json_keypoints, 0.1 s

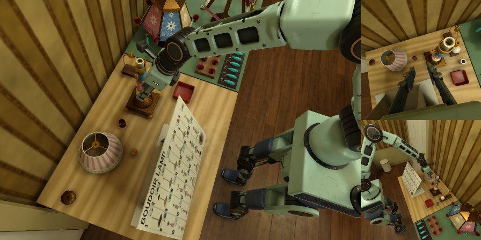R 628 -9 260, 38 0 -93, -2 -100 0, 39. Base. Camera 457 373 929, 3 -43 -90, -95 -30 11
{"arm": {"points": [582.7, -8.7, 371.4, 628.7, 19.9, 260.4, 627.3, -38.5, 260.1]}, "base": [0.0, 0.0, 0.000]}

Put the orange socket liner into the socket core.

{"arm": {"points": [612.9, 11.0, 329.6, 648.2, 39.9, 214.9, 647.1, -18.6, 214.7]}}
